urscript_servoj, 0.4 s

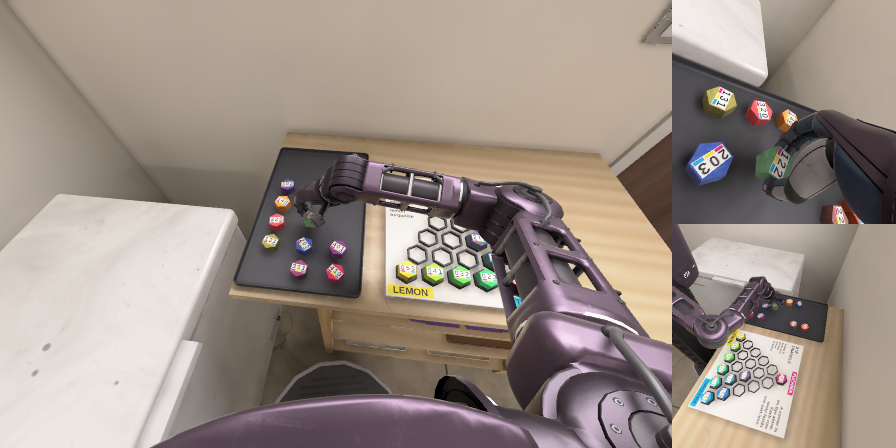R joints 66 31 -80 107 50 -62 33, 488 22 904, 0 0 -100, 71 70 0, 31, tips 13 17 104, 20 60 105, 5 61 105, -8 33 51, -18 33 46. Torso joints 675. Base. Camera 124 -7 1385, 57 -5 -82, -8 -100 0
servoj([1.1502, 0.5419, -1.3902, 1.8720, 0.8747, -1.0760, 0.5793])
rq_move(158)
set_thumb([0.013, 0.017, 0.104])
set_index([0.020, 0.060, 0.105])
set_middle([0.005, 0.061, 0.105])
set_ring([-0.008, 0.033, 0.051])
set_little([-0.018, 0.033, 0.046])
set_torso([0.675])
set_base([0.000, 0.000, 0.0000])

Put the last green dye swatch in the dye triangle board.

servoj([1.1838, 0.8436, -1.3856, 2.0374, 1.1160, -0.9645, 0.2977])
rq_move(204)
set_thumb([0.014, 0.031, 0.101])
set_index([0.019, 0.053, 0.104])
set_middle([0.005, 0.053, 0.103])
set_ring([-0.008, 0.033, 0.049])
set_little([-0.018, 0.034, 0.044])
set_torso([0.676])
set_base([0.000, 0.000, -0.0002])
